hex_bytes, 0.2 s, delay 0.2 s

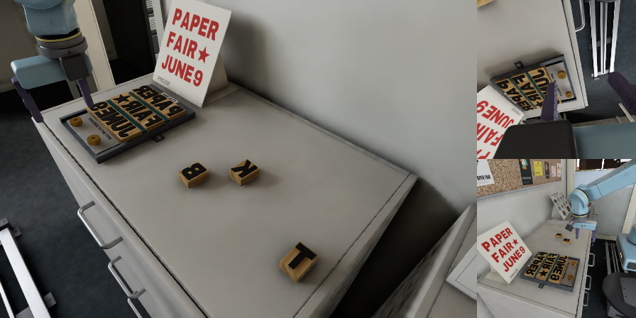R -273 279 460, 0 100 1, -79 1 -62, 72. Base. Camera 434, 2 67 74, 100 -2 0

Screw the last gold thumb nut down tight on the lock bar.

80B800805800800800010800800800
